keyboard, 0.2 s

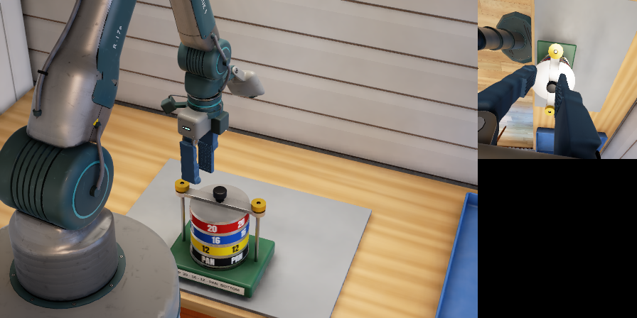R -48 948 1249, 0 100 0, 52 1 85, 37. Base. Camera 1203, 1 60 80, 100 -2 0

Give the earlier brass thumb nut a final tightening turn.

> d21 s10 q22
